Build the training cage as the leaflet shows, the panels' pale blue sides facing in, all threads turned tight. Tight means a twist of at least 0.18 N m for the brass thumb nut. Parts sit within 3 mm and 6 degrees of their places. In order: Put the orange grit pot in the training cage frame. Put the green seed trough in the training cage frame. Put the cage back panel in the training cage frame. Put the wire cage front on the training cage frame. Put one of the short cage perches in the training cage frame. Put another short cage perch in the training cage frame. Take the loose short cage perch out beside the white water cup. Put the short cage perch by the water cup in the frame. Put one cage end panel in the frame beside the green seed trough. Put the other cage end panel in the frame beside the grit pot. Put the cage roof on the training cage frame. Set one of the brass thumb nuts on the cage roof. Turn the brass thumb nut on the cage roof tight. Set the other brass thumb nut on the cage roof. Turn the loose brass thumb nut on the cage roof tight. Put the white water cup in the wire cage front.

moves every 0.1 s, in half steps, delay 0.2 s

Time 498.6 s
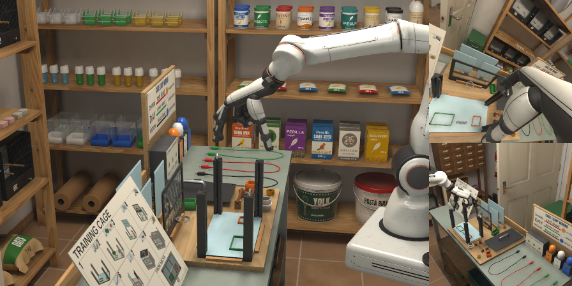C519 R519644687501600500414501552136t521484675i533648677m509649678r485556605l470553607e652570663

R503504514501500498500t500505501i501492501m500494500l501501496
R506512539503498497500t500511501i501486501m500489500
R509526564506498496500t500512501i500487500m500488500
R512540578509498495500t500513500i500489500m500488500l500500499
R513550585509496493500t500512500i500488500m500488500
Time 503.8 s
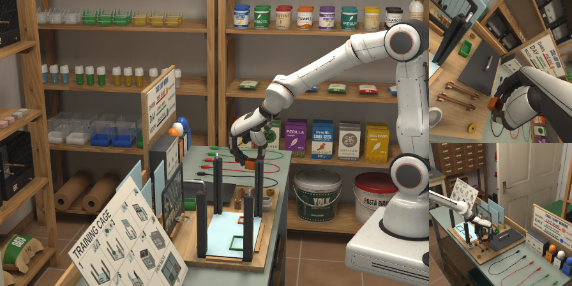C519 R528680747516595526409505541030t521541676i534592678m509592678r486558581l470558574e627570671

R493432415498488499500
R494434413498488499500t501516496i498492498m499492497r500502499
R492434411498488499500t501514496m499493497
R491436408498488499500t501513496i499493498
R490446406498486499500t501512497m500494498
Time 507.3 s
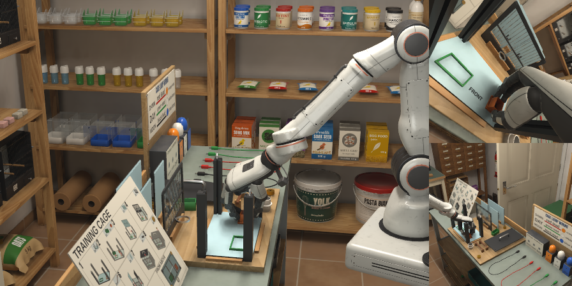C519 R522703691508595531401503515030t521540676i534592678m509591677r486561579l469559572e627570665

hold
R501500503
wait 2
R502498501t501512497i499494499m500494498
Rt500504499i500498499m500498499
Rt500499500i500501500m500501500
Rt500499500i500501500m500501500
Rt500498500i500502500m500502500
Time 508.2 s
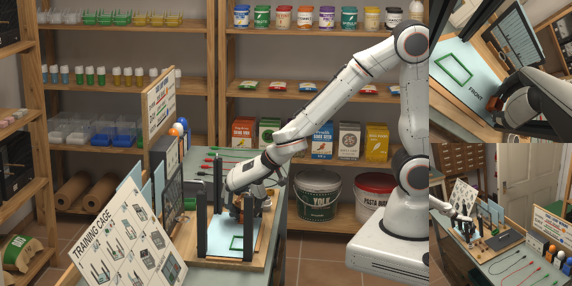C519 R522703691508595531401503515031t521540676i534593678m509592678r486561579l469559572e627570665

Rt500498500i500502500m500502500
Rt500496500i500504500m500503500
Rt500497500i500503500m500504500r500498503l501498503
R502494501r500498505l500498504
R502472501r500497510l501497508
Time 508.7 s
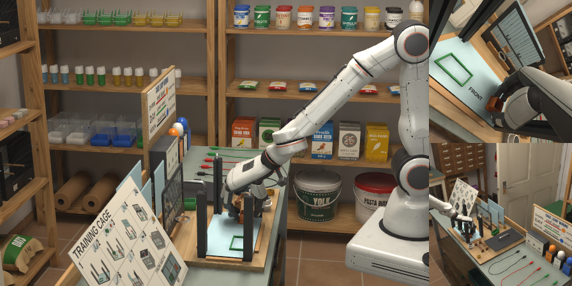C519 R522703691508595531401503515039t521536676i534597678m509596678r486561579l469559572e627570665

R501446503l500499506
R501420503r500499504l501499503
R502404501r500500503l501500502
R503396499r500500503l501500502
R499396502r500500503l500500502
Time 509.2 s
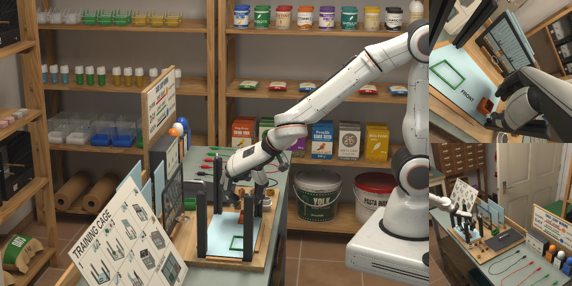C519 R522689692507595531401503515042t521535676i534598678m509598678r486557589l469556580e635569664

R488396508496498499500r500500503l500500503
R476404518492496499500t500497500i500503500m500503500
R456420534484496502500t500491500i500509500m500509500
R437438550479494504500t500486500i500514500m500514500
R424462560474492505500t500484500i500516500m500516500
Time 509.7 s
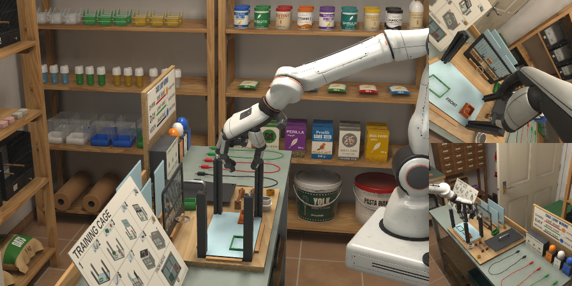C519 R518663693506596527401503513046t521533676i534600678m509600678r486557594l469556584e647569663

R418480564472490506500t500487500i500513500m500513500
R416486565471490508500
R416490565471490508500
R418496564472490506500
R418506564472492506500
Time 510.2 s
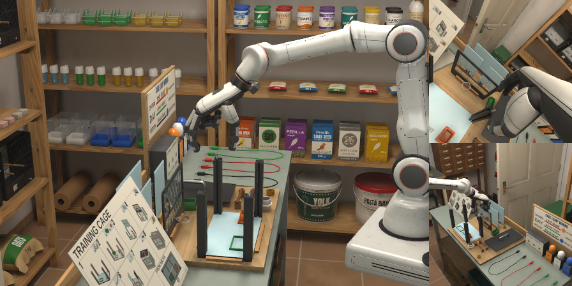C519 R496654708501600502400501503085t521514677i534620678m509620678r486557594l470556584e625570669

R426532557474494505500
R439560545479494504500
R463584528488496504500
R486598514494500504500
R499604502
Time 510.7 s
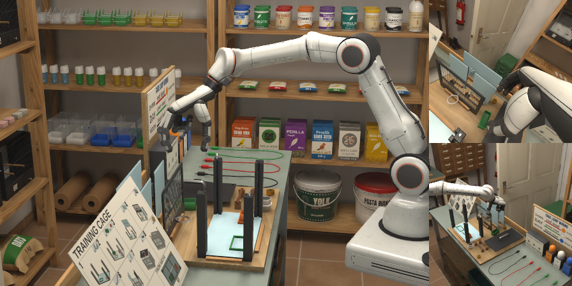C519 R476663722499598479400498495085t521513677i534620678m509620678r486557594l470556584e598582688

R503606499
R505604498
R505600498
R505576498
R505550498
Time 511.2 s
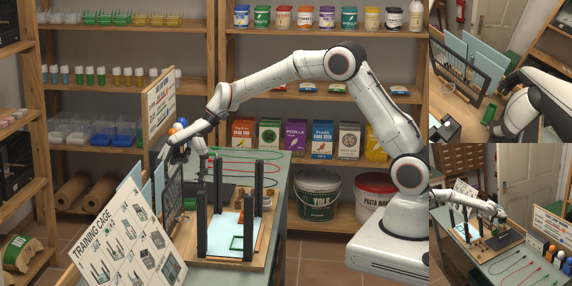C519 R475690723498597477400497495085t521513677i534620678m509620678r486557594l470556584e590588694

R503522499
hold
hold
hold
hold
hold
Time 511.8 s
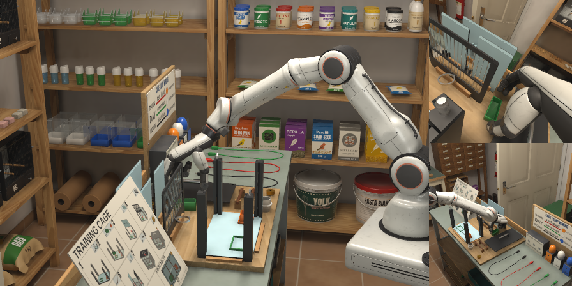C519 R475700722498597477400497496085t521513677i534620678m509620678r486557594l470556584e587591695

R503498497
hold
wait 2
R502512501
R502524501t500505500i500497500m500497500
R503530499t500507500i500491500m500492500
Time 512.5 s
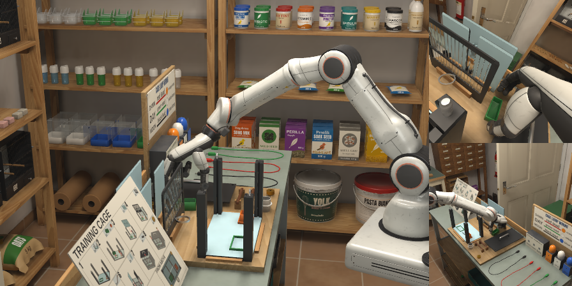C519 R475700722498597477400497496085t521513677i534620678m509620678r486557594l470556584e587591695

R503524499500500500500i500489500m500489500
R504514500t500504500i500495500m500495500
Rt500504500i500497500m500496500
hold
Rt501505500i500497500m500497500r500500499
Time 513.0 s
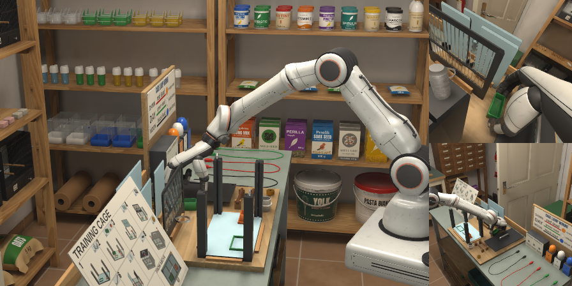C519 R475706722498597477400497496069t521520677i534610678m509611678r486557594l470556584e585593696

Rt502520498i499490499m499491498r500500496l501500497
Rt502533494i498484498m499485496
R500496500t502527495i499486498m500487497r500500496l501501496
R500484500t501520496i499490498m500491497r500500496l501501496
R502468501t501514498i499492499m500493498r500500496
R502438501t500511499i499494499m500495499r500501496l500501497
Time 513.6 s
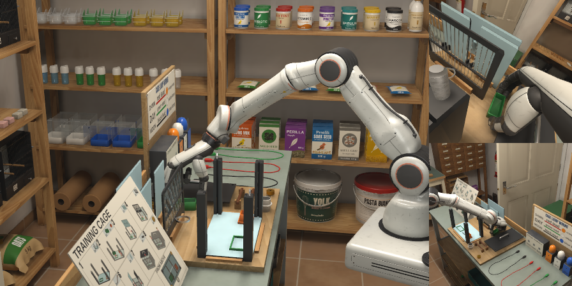C519 R475706722498597477400497496064t521523677i534609678m509609678r486557589l470557580e585593696

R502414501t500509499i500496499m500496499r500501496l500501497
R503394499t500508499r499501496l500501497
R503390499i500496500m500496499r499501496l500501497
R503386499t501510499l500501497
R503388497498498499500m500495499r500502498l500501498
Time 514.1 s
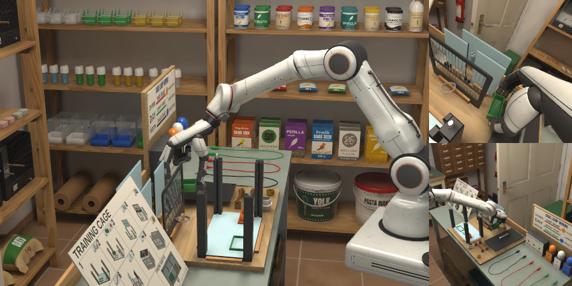C519 R475685722498597477400497496065t521522676i534608677m509609678r486558583l470558575e591588693

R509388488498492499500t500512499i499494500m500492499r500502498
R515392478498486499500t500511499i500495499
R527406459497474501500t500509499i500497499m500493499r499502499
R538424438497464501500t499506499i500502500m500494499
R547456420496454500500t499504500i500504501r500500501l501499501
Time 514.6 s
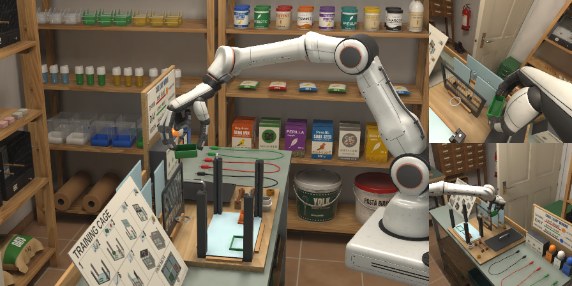C519 R477656719499597477401496488061t522524676i534603677m509610678r486560580l469559572e597582689

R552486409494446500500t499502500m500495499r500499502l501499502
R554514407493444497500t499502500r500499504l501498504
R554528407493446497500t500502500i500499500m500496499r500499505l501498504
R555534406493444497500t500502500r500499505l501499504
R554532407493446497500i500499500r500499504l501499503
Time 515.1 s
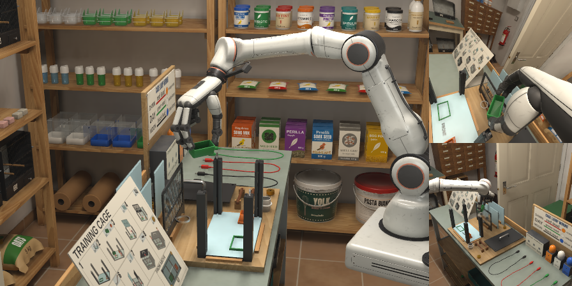C519 R490650696509597476416494446065t521522677i534606678m509610678r486560583l469558576e601579685

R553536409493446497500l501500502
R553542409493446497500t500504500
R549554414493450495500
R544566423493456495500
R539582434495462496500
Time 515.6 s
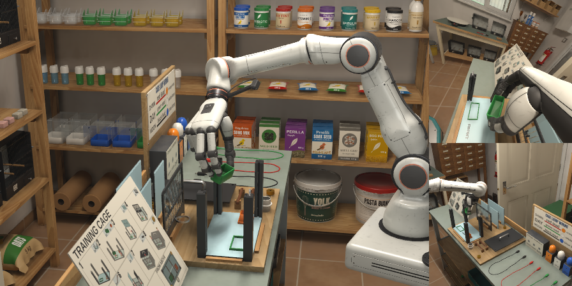C519 R505660671521596480452492413065t521522677i534606678m509609678r486558588l470557580e598580680

R532592446497470497500t500503500
R524600460497478497500l500500501
R517602474496484499500t500502500i500501500m500497500r500499501
R512592486r500499502
R507572494497498501500l501499501
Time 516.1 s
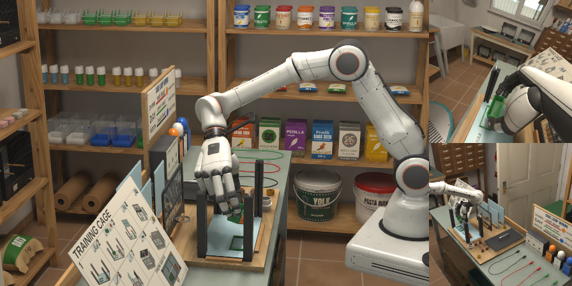C519 R514684657529595485479491403065t521521677i534606678m509609678r486558588l470557580e589584677

R504542500
R504520501t500503499
hold
hold
Rt500505500i500499500m500496499r500501499l500501499
